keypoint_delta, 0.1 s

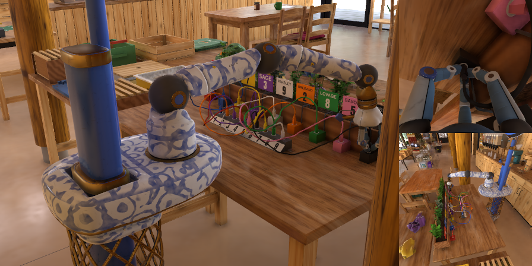R 548 634 1367, 17 99 2, 75 -14 65, 4, tips 0 -16 142, 2 6 143, -7 1 144. Base. Camera 1505, -2 38 93, 100 4 0

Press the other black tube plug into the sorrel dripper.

R502496501475505481523496522t500526483i468477463m536482464 B500500500
